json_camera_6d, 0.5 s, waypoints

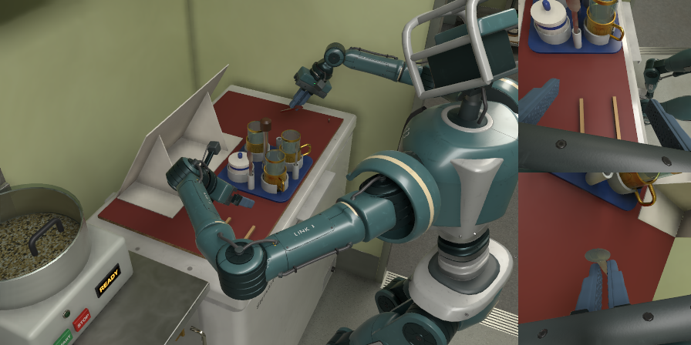R 117 -219 1669, -54 66 52, -84 -34 -43, 9. L -69 51 1296, 45 22 87, 76 42 -50, 110. Base. Camera 1007, -1 -78 -63
{"right": {"position": [0.117, -0.219, 1.669], "rotation": [0.106, 0.666, -0.738, -0.835, -0.343, -0.429], "gripper": 0.009}, "left": {"position": [-0.069, 0.051, 1.296], "rotation": [0.474, -0.880, -0.023, 0.757, 0.421, -0.499], "gripper": 0.110}, "base": [0.000, 0.000, 0.000]}

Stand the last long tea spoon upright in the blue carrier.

{"right": {"position": [0.086, -0.210, 1.611], "rotation": [-0.218, 0.207, -0.954, -0.834, -0.548, 0.072], "gripper": 0.000}, "left": {"position": [-0.069, 0.051, 1.296], "rotation": [0.475, -0.880, -0.020, 0.759, 0.421, -0.497], "gripper": 0.110}, "base": [0.000, 0.000, 0.000]}
